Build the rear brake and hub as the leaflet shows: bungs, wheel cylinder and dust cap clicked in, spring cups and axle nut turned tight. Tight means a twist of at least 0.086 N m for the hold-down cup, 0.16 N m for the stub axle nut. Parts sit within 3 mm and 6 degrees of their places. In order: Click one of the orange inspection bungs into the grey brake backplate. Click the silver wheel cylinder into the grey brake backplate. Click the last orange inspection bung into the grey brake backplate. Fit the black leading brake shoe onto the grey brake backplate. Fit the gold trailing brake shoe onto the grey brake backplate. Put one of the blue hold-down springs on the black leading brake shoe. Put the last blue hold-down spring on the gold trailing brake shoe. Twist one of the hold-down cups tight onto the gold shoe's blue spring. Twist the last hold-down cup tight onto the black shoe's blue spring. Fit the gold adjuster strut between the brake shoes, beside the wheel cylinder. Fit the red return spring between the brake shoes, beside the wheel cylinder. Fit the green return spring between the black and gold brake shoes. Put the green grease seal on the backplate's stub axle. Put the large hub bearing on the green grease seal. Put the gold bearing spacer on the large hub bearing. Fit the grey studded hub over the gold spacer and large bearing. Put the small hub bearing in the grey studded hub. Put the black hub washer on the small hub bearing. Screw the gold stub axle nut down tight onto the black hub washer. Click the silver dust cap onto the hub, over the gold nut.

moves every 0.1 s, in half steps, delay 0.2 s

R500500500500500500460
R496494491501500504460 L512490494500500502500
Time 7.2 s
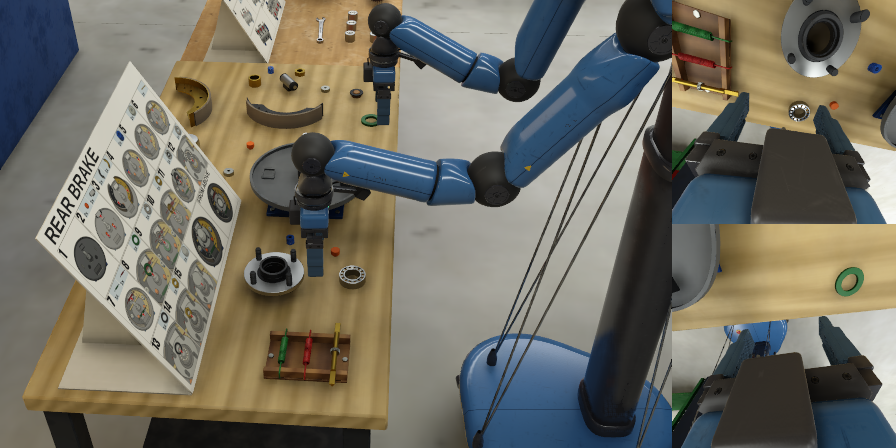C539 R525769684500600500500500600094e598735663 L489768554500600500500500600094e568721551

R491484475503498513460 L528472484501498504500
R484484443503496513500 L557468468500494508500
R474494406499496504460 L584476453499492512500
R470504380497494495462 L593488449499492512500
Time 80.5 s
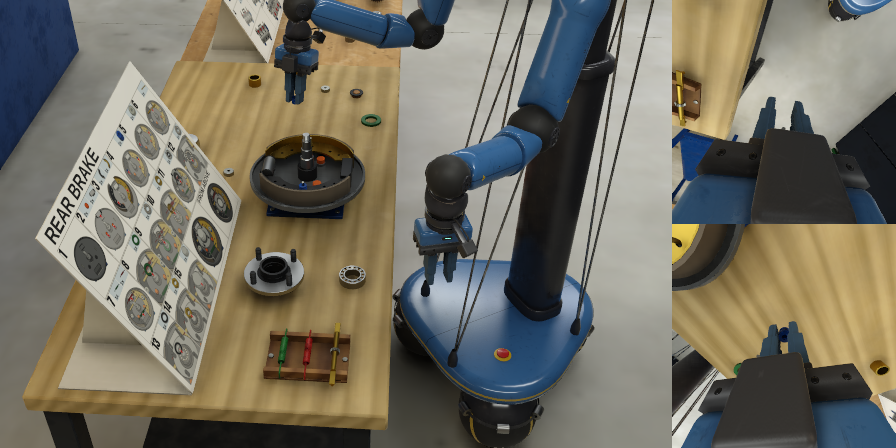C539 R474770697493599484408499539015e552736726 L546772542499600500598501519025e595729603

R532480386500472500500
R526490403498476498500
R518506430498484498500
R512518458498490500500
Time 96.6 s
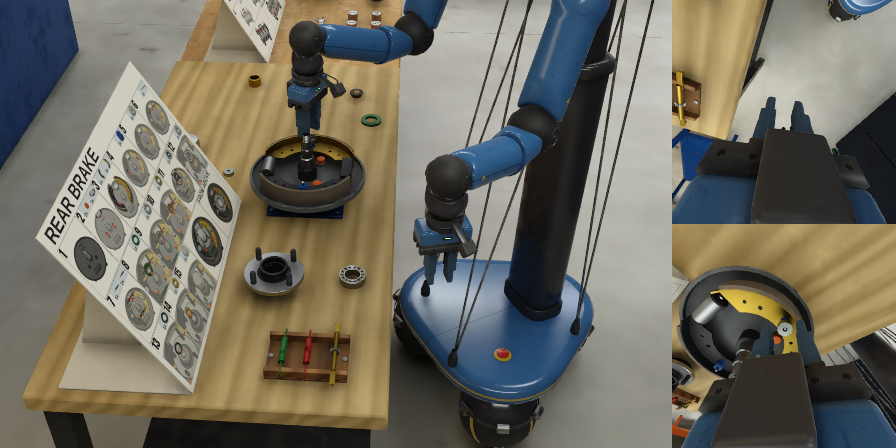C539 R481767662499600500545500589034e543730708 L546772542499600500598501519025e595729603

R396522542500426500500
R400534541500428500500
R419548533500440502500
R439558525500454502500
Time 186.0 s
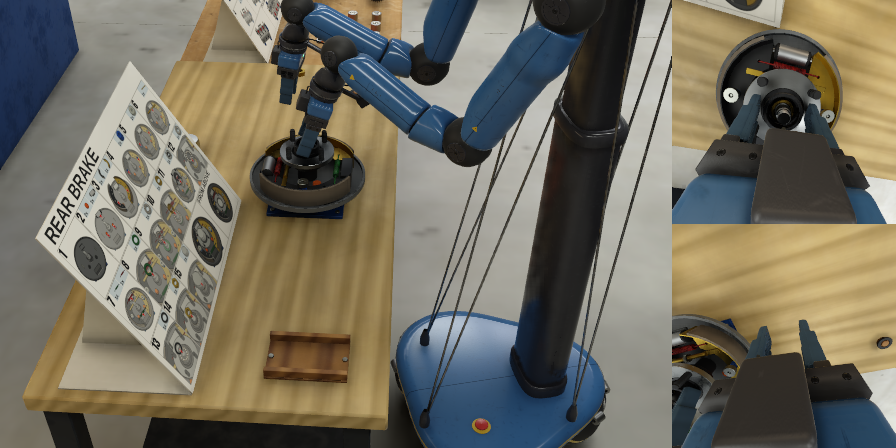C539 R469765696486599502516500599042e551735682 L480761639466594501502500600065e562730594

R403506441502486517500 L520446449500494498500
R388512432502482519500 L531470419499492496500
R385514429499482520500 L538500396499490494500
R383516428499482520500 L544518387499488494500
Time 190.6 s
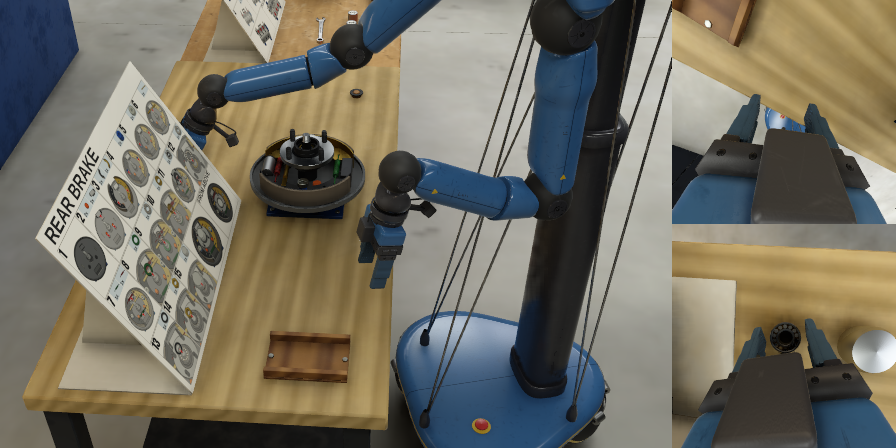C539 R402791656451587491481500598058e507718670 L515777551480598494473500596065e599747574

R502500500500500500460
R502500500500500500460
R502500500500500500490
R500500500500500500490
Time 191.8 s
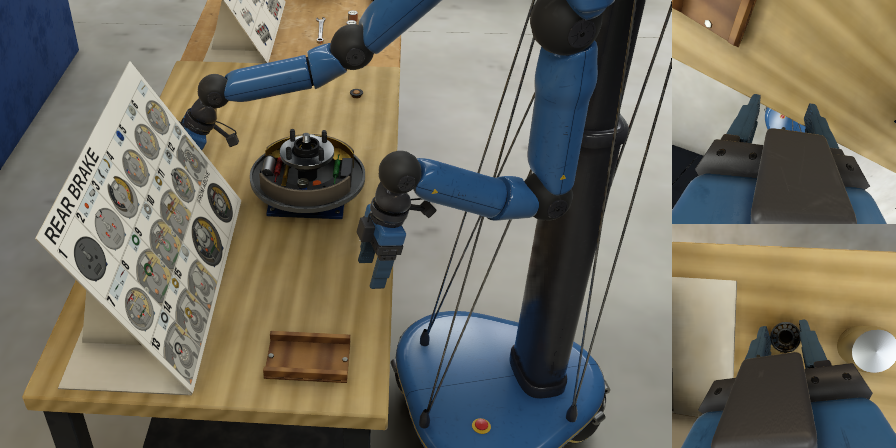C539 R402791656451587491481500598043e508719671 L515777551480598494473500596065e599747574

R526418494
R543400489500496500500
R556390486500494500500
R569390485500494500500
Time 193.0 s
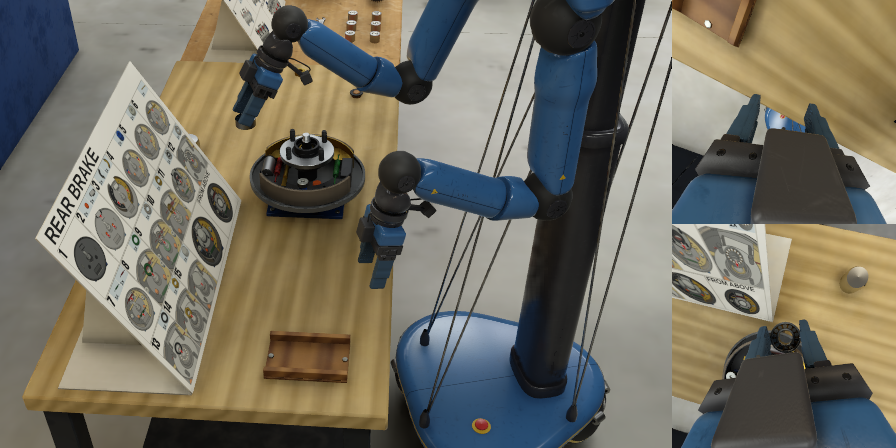C539 R450748645452586483466499594043e540741671 L515777550480598495473500596065e599747574

R604494476500490498500
R578502481500492498500
R552512487500494500500
R526516492
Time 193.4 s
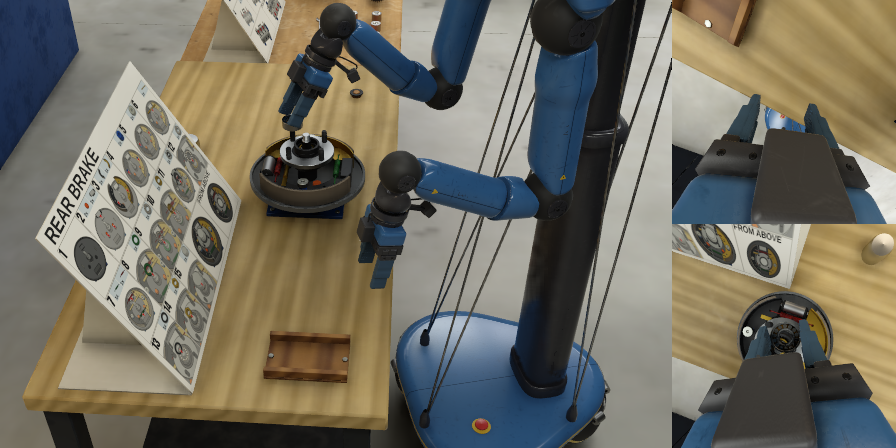C539 R475746640454587479458500591043e558746673 L515777550480598495473500596065e599747574

R511514498
R502508500
R500504500
hold
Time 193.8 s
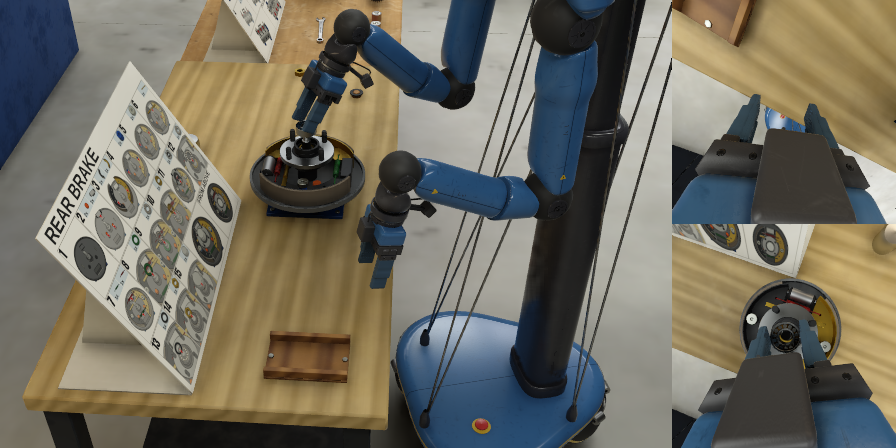C539 R480749638455586479457500590043e565747675 L515776551480598494473500596065e599747574

hold
hold
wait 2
R500512500
R500524500
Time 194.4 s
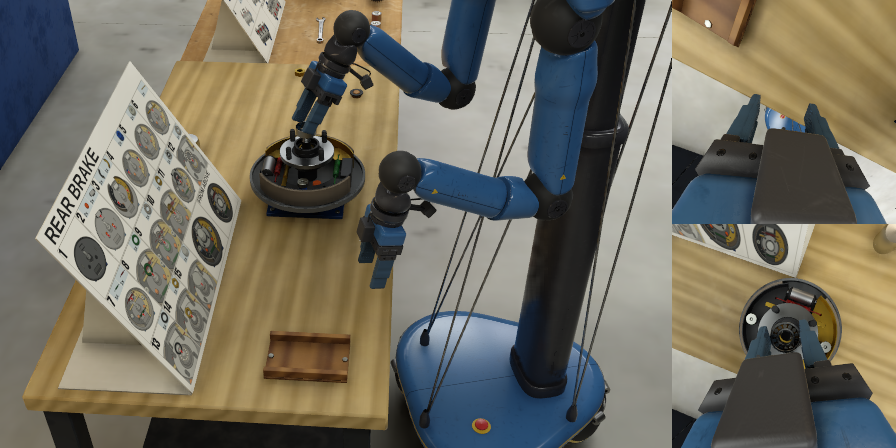C539 R480749638455586479457500590043e565747675 L515777551480598494473500596065e599747574

R500526500
R502518500
R502510500
R500504500
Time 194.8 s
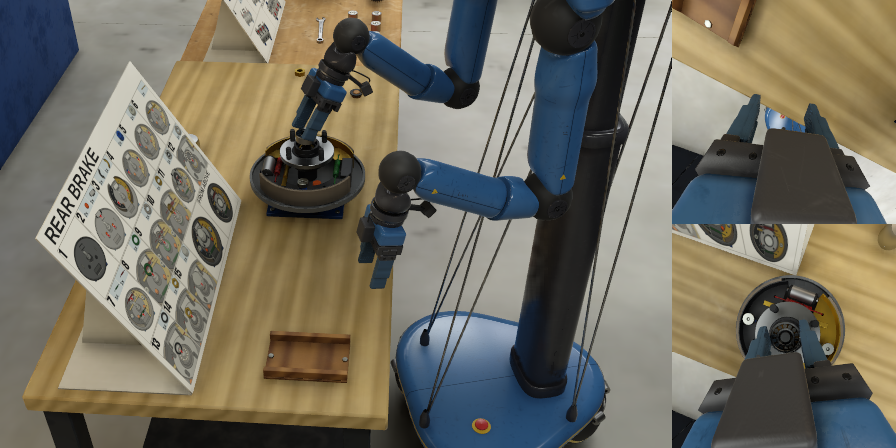C539 R480754638455586479457500590043e568747676 L515777551480598494473500596065e599747574

R500502500
R502502500
R502506500
R502510500
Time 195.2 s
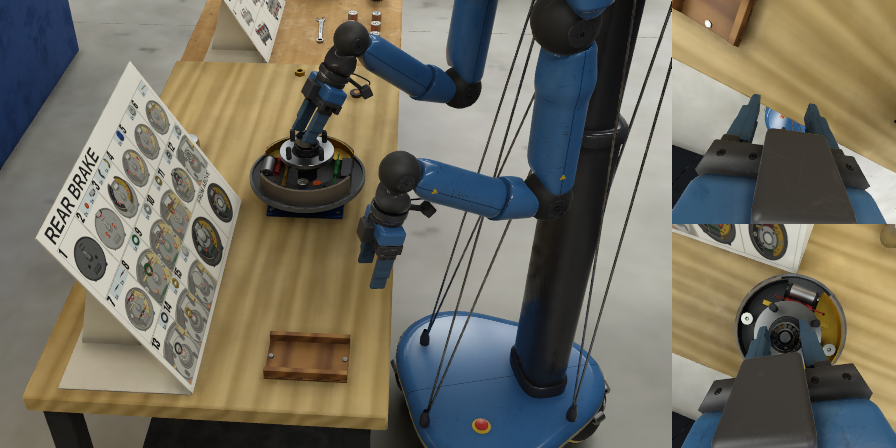C539 R480755638455586479457500590043e569747676 L515777550480598494473500596065e599747574

hold
R502502500
hold
hold
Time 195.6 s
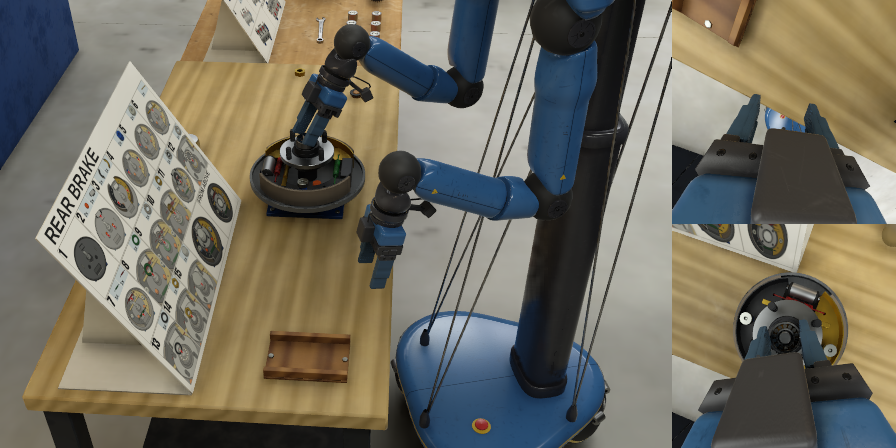C539 R480757638454586479457500590043e570747677 L515777550480598494473500596065e599747574

R500500500
R500504500
R500508500
R500510500
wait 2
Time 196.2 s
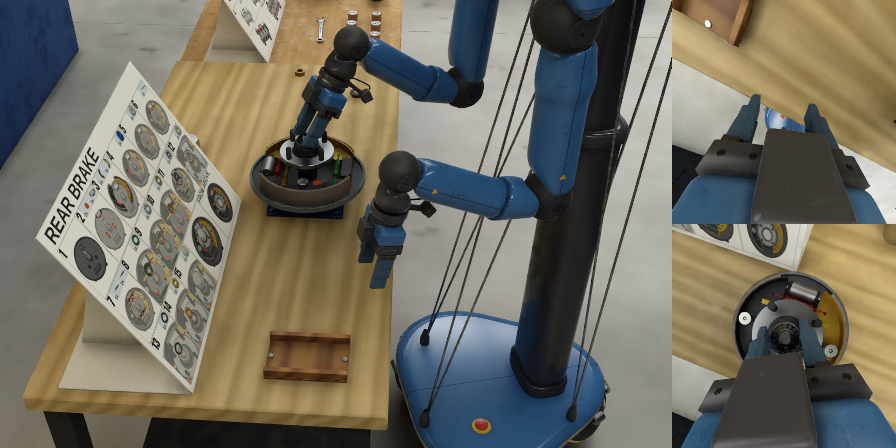C539 R480758638455586479457500590043e571747677 L515777551480598494473500596065e599747574

R500502500500500498510
R500500500
hold
hold
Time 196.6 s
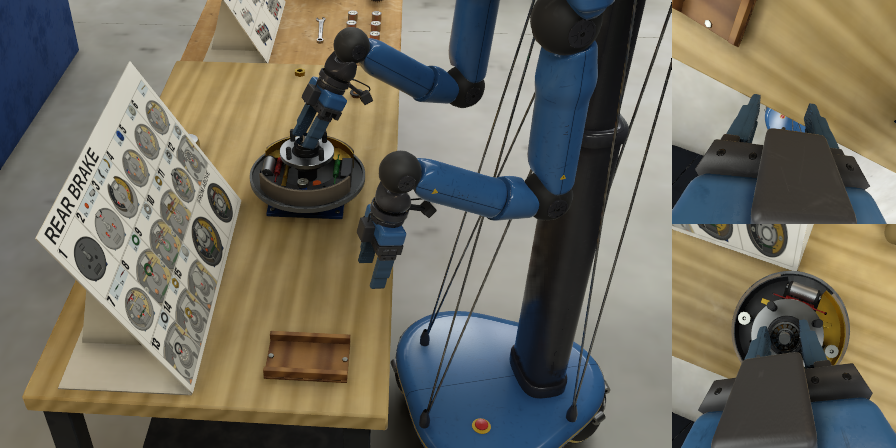C539 R480759638455587478457500590043e571747677 L515777551480598494473500596065e599747574

hold
hold
hold
hold
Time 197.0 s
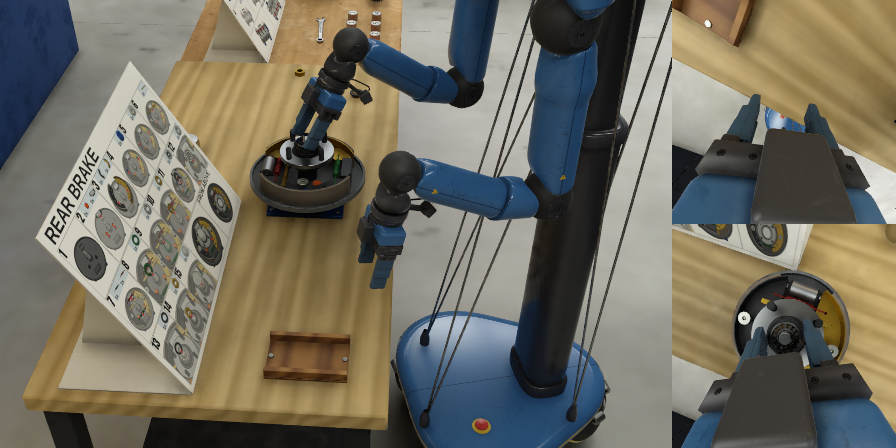C539 R480759638455587479457500590053e570747677 L515777551480598494473500596065e599747574

R502478500
R505460505
R519462533504500493500
R536476566508500483500
R551498593509500486500
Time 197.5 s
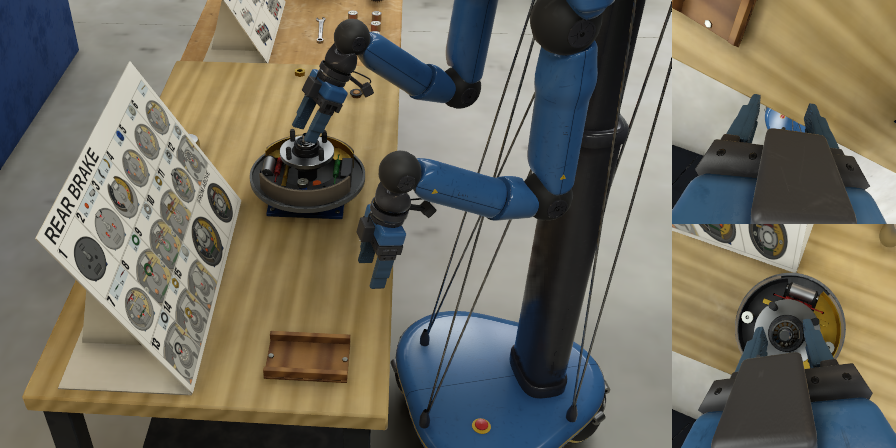C539 R481753640456587479457500590053e569747676 L515777550480598494473500596065e599747574

R561520610512500492500
R563544613515502489500
R562564606516502483500
R558578597516502475500
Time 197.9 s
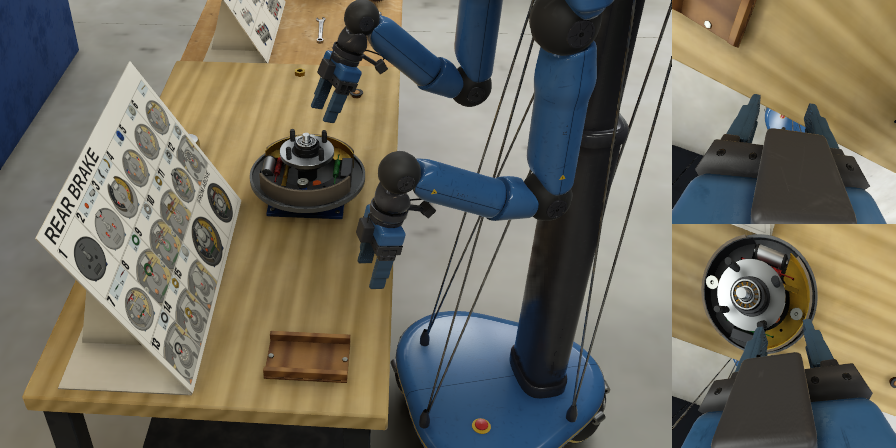C539 R492755660464592486457497590053e575747679 L515777551480598495473500596065e599747574

R554584588517502469500
R547582574514502466500
R540574558509502467500
R528560541506502473500
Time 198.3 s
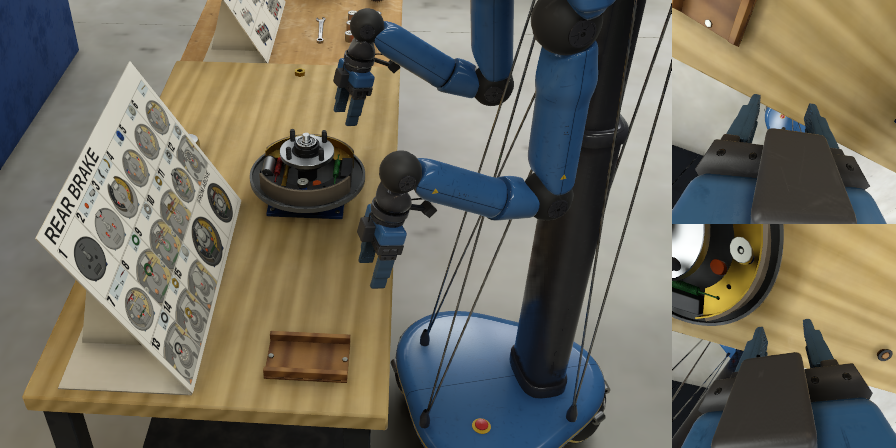C539 R505771680482598496457496590053e587746678 L515776550480598495473500596065e599747574

R517546524504500482500
R510526510502500490500
R503508503
hold
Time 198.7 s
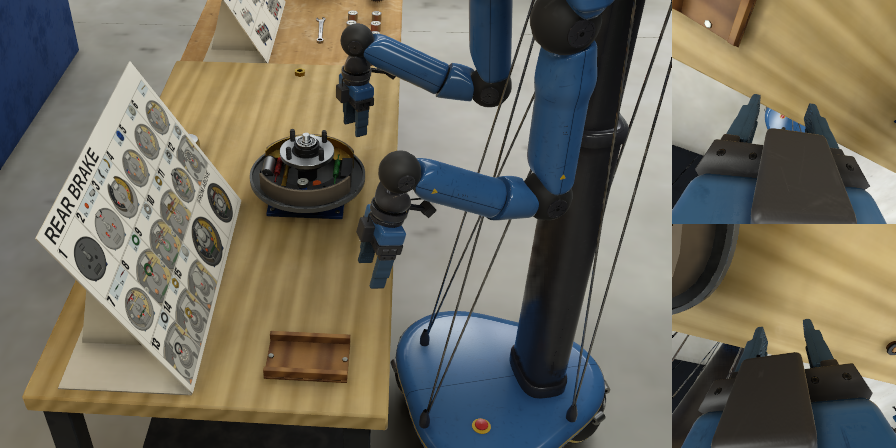C539 R510783688499600500457500590053e586747676 L515776551480598494473500596065e599747574

hold
hold
B499497501
B496492504
B493487507
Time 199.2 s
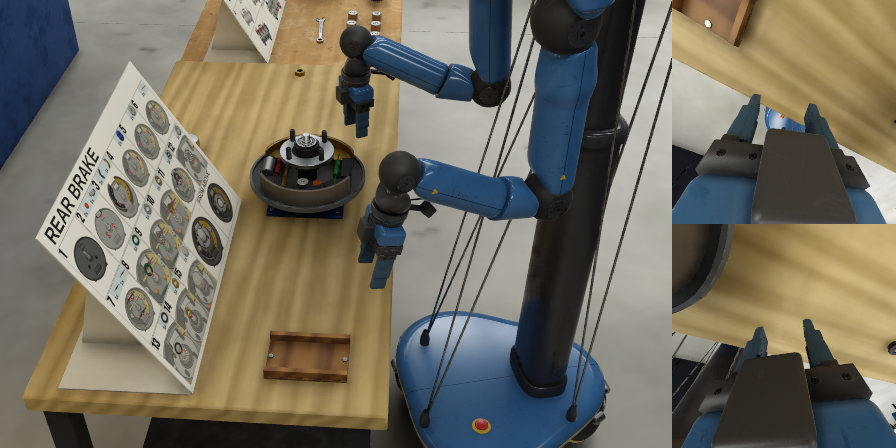C539 R510784688500600500457500590053e586747676 L515777551480598495473500596065e599747574

B491481509
B488476511
B486471514
B484467515
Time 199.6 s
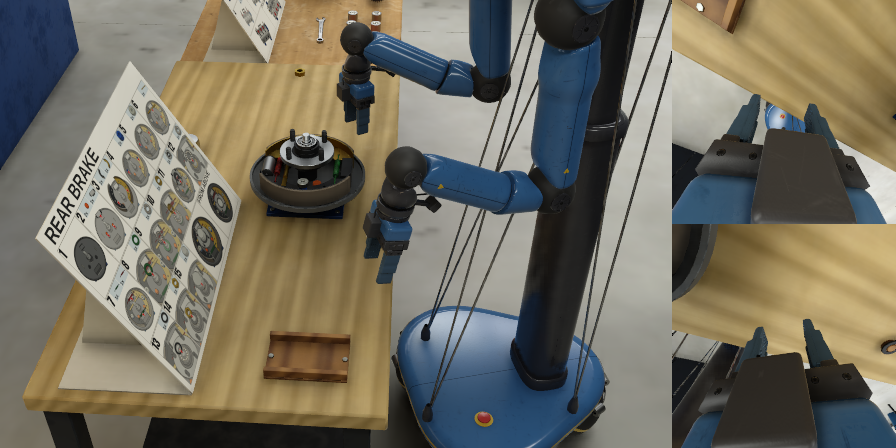C539 R511783693500600500455500589053e586747682 L518777555480598494471500596065e601747579

B482463517
B481461519
R502500502 B480458520
B479456521
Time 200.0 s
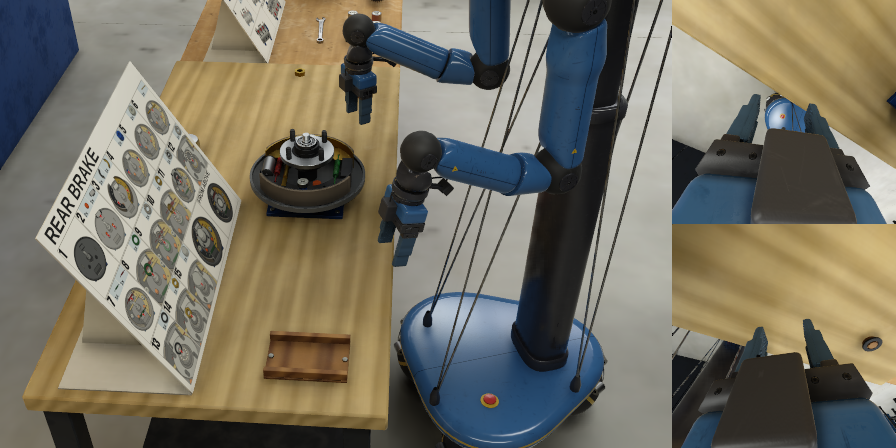C539 R512784705500600500451500587053e588747696 L527777568480598493466500594065e608747595

B478455522
B478455521
B478455521
B479455521
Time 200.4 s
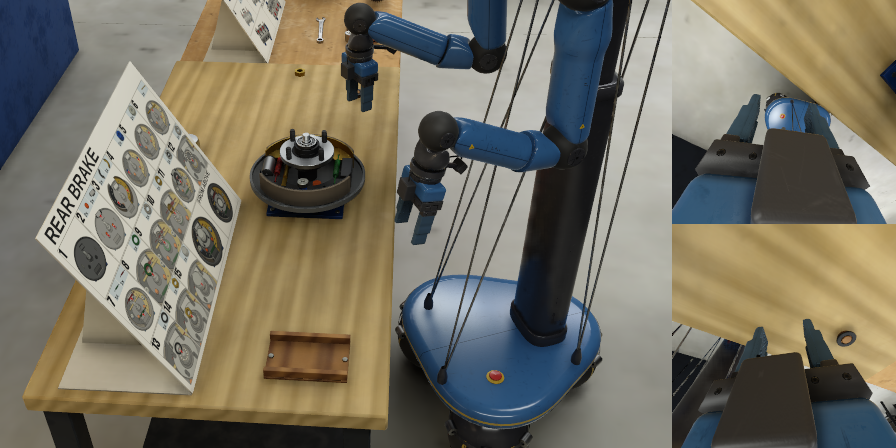C539 R513784720500600500445500584053e589747716 L536776584481598492460500592065e615747616

B480457520
B481460519
B482464518
B483467516
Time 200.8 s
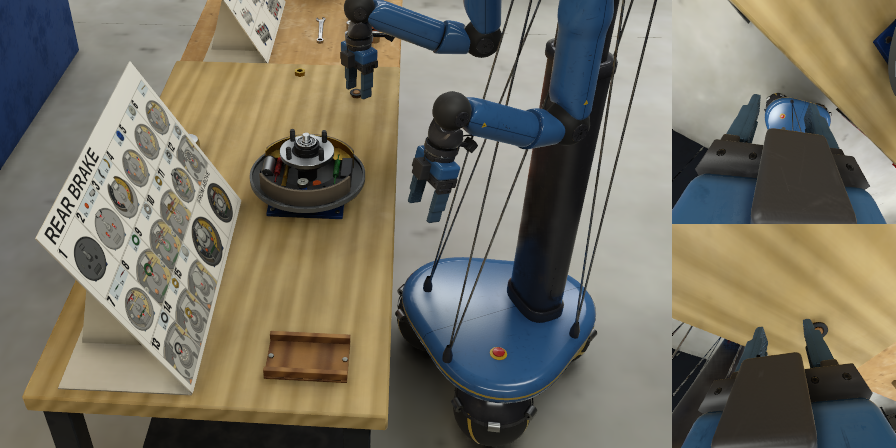C539 R512784735500600500440500580053e589747736 L544776601481598490454500589065e621747638

B486471514
B488476512
B490481509
B493486506
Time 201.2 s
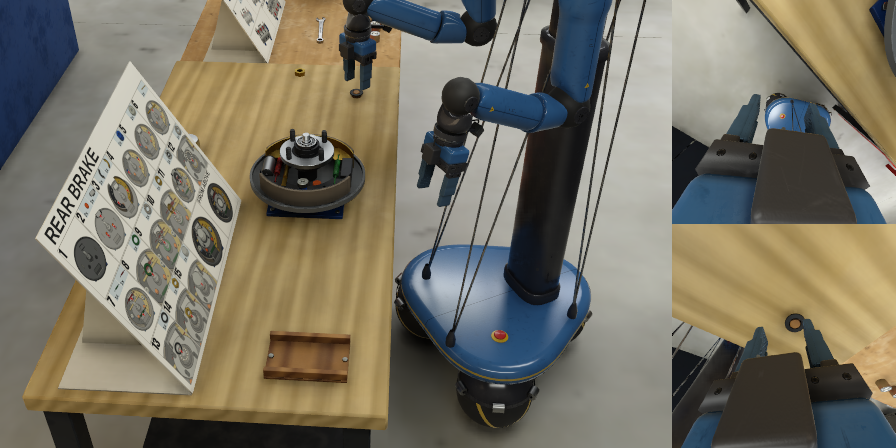C539 R512784745500600500436500577053e588747751 L550776613482598490450500587065e625747654

B496491504
hold
hold
R500500498
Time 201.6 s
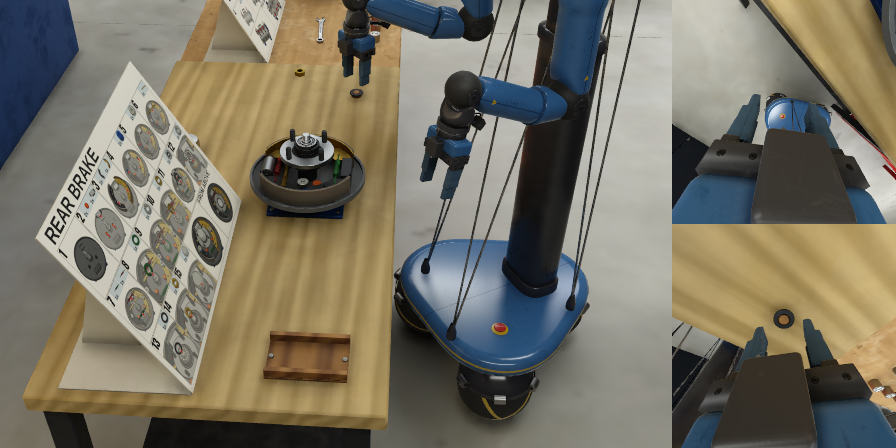C539 R511784750500600500435500576053e588747757 L552776618482598489449500586065e627747662

R500510502
R501518506
R501518506
R502512502
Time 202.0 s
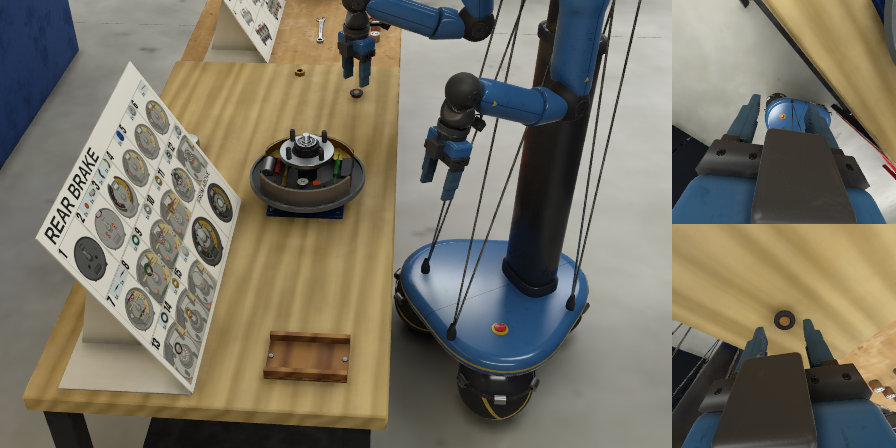C539 R511785749500600500435500576053e588747757 L552777617482598490449500586065e627747662

hold
hold
R500500500
hold
